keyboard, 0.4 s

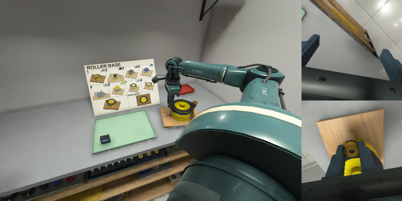R 104 384 526, 0 100 0, -13 0 99, 24. L -372 172 116, 0 100 0, -67 0 -74, 110. Base. Head -48 35. Camera 495, 0 57 82, 100 0 0

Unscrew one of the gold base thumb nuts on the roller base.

R> q48 x24
